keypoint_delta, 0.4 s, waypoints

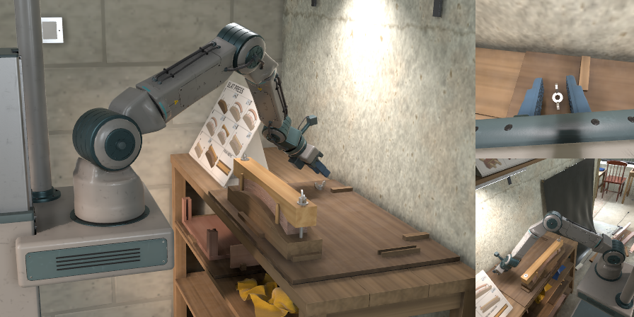R 254 528 1828, 63 67 40, 53 0 -85, 31. Base. Camera 596, 0 26 97, 100 -1 0

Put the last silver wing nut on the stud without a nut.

R499538496498501501499501501 B500500500
